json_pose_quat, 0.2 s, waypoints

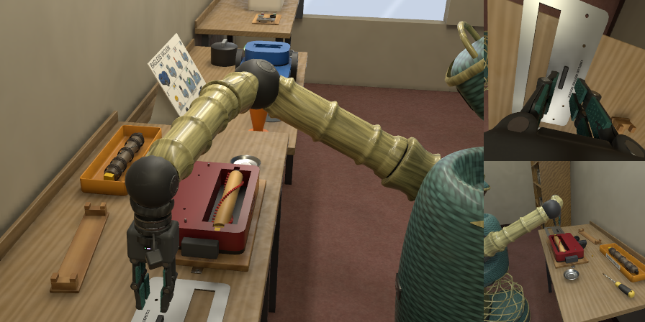R 672 210 43, 2 3 -100, 100 -3 2, 32. Camera 431 1051 744, 9 -89 -44, -99 -11 2
{"arm": {"position": [0.672, 0.210, 0.043], "rotation": [0.002, -0.717, -0.697, -0.017], "gripper": 0.032}}

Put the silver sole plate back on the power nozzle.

{"arm": {"position": [0.671, 0.210, 0.020], "rotation": [0.004, -0.717, -0.697, 0.002]}}
